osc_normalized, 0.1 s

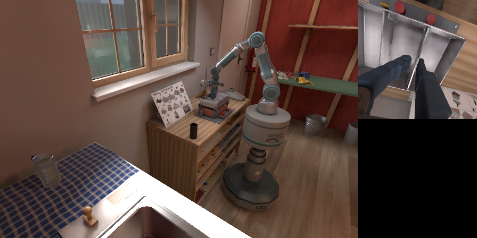R 244 407 161, 1 0 -100, -76 65 -1, 16. Base. Camera -1339 847 822, 87 -7 -48, -8 -100 1

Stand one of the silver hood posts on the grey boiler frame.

[-0.001, 0.001, 0.017, 0.000, 0.000, 0.000, 0.64, 0.000, 0.000, 0.000]
